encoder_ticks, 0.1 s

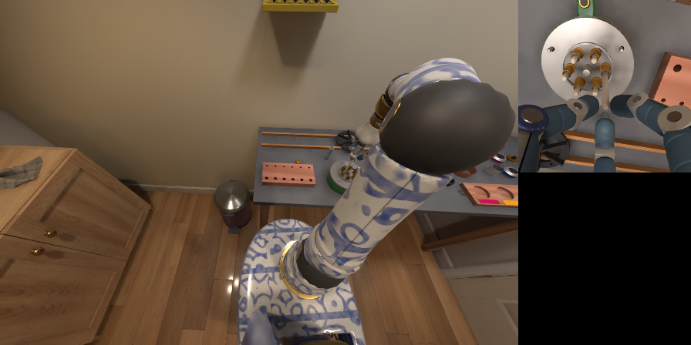R joints 27 10 -8 106 2 64 -101, 394 -226 186, 0 0 -100, 41 91 0, 13, tips 0 -14 146, 13 7 146, -12 7 146. Torso joints 537. Base. Camera 11 147 672, 56 -3 -83, -5 -100 0
2355,2163,1956,3251,2066,2776,897,13,0,-14,146,13,7,146,-12,7,146,537,0,0,2048

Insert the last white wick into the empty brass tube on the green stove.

2355,2163,1956,3250,2066,2776,897,3,0,-9,146,8,5,146,-8,5,146,537,0,0,2048
